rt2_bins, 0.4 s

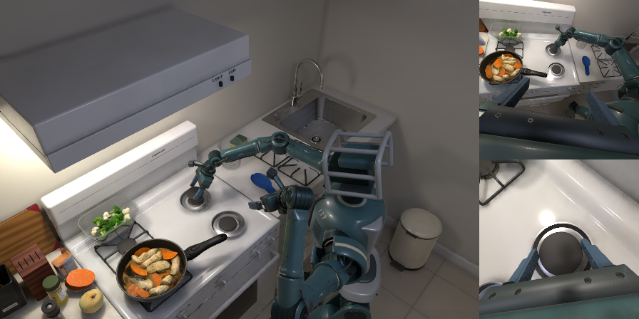R 714 -188 979, 47 26 -84, 49 -87 0, 82. L 300 176 1392, 49 -55 -68, -74 -67 0, 110. Base. Camera 168 1015 2270, 20 -74 -65, -97 -25 -1

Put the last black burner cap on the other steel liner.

0 127 128 117 128 128 128 86 128 128 128 128 128 128 0 128 128 128
